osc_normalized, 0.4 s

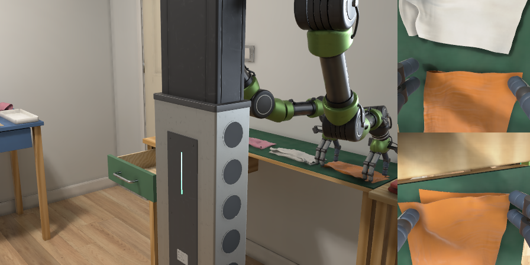R 664 -94 800, -8 0 -100, -100 3 8, 101, tips 0 -60 145, 12 58 147, -12 58 147. L 680 123 801, -9 1 -100, 100 2 -9, 100, tips 0 60 145, 12 -58 147, -12 -58 147. Base. Camera -820 -828 1337, 63 74 -24, 76 -65 0

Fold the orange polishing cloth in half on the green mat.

[-0.003, -0.007, -0.001, 0.000, 0.000, 0.000, -0.36, 0.000, 0.008, 0.001, 0.000, 0.000, 0.000, 0.000, 0.000, 0.000, 0.010, -0.014, -0.001, 0.000, 0.000, 0.000, -0.64, 0.000, -0.006, 0.000, 0.000, 0.000, 0.000, 0.000, 0.000, 0.000, 0.000, 0.000, 0.000]
